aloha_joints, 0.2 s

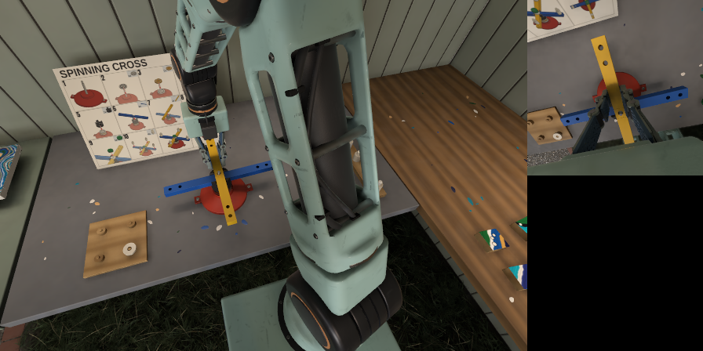R joints -17 23 -2 112 2 46 12, 457 119 112, -1 1 -100, 2 -100 -1, 23. Torso joints 370. Base. Camera -9 115 647, 57 -16 -81, -28 -96 0
[-0.303, 0.400, -0.043, 1.950, 0.035, 0.797, 0.213, 0.17, 0.370, 0.000, 0.000, 0.000]

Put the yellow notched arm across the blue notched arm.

[-0.302, 0.404, -0.043, 1.958, 0.036, 0.784, 0.212, 0.10, 0.370, 0.000, 0.000, 0.000]
